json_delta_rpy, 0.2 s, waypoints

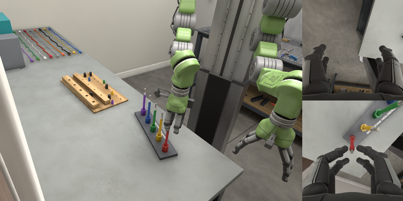R 487 74 148, 0 0 -100, -94 -33 0, 19, tips 18 -18 146, 18 17 146, -18 18 146, -18 -17 146. L 452 377 178, 0 0 -100, 0 -100 0, 126, tips 18 74 147, 18 -74 147, -18 -74 147, -18 74 147. Base. Camera 1054 394 670, -67 -51 -54, -65 76 8

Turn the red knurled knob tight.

{"right": {"position": {"x": -6.8, "y": -5.1, "z": 0.3}, "rotation": {"roll": 0.0, "pitch": 0.1, "yaw": 29.0}, "thumb": {"thumb_x": 0.0, "thumb_y": -0.1, "thumb_z": 0.0}, "index": {"index_x": 0.0, "index_y": -0.4, "index_z": -0.1}, "middle": {"middle_x": 0.0, "middle_y": 0.3, "middle_z": 0.1}, "ring": {"ring_x": 0.0, "ring_y": -0.3, "ring_z": 0.1}}, "left": {"rotation": {"roll": 0.0, "pitch": -0.1, "yaw": 0.0}}, "base": {"forward": -0.2, "left": -0.1, "turn_left": 0.0}}
